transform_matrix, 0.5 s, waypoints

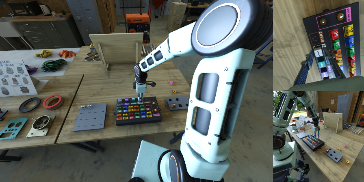R 391 259 78, 0 0 -100, -92 -40 0, 41. Base. Camera -7 159 657, 61 20 -77, 31 -95 0
matrix: 0.401 -0.916 0.003 0.391 -0.916 -0.401 -0.001 0.259 0.002 -0.002 -1.000 0.078; gripper: 0.041
base: 0.000 0.000 0.000

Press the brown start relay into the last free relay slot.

matrix: 0.401 -0.916 0.000 0.393 -0.916 -0.401 -0.001 0.250 0.001 0.000 -1.000 0.099
